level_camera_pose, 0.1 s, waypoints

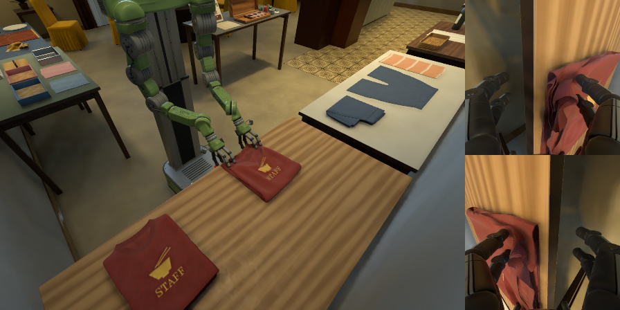R -52 900 819, 46 74 -48, -52 67 54, 100, tips 19 -58 147, 18 58 147, -18 58 147, -18 -58 147. L 97 899 950, 47 74 -48, 52 -67 -53, 99, tips 18 58 147, 18 -57 147, -18 -57 147, -18 58 147. Base. Camera 1694, -1 71 70, 100 2 0
R487725455546574452448567554100t500500500i500500500m500500500r500500500 L524725488547574452552433447099t500500500i500500500m500500500r500500500 B500500500

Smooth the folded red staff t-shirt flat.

R487727454546574452448567554100r500501500 L524727488546574452552433447099
